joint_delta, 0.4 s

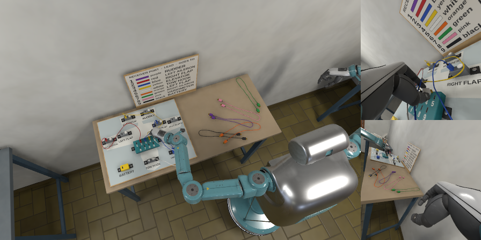R joints 101 81 -62 90 124 -81 -22, 471 -390 243, -4 31 -95, 75 64 18, 15, tips 15 26 124, 15 68 125, 6 44 74. L joints 86 83 -82 95 25 -59 78, 564 625 82, 27 34 -90, -66 -61 -43, 6, tips 15 -29 125, 16 -55 126, 6 -45 65. Torso joints 226. Base. Camera 25 622 1356, 41 -13 -90, -33 -94 -2

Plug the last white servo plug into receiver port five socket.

R500500500499500500499499t500500499i500499500m500500500 L578491438473568536286494t501491498i501509497m500500500 B500500500
